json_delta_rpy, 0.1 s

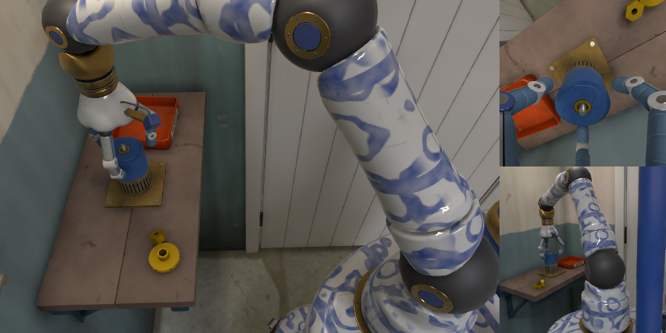R 417 -391 102, -1 0 -100, 98 21 -1, 80, tips 0 -48 147, 42 24 147, -41 24 147. Base. Camera 363 114 632, -21 -59 -78, -94 33 1

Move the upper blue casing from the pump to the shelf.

{"arm": {"position": {"x": -0.4, "y": 0.9, "z": 1.0}, "grip": 0.45, "thumb": {"thumb_x": 0.0, "thumb_y": 5.0, "thumb_z": 0.0}, "index": {"index_x": -5.0, "index_y": -3.0, "index_z": 0.0}, "middle": {"middle_x": 5.0, "middle_y": -3.0, "middle_z": 0.0}}}
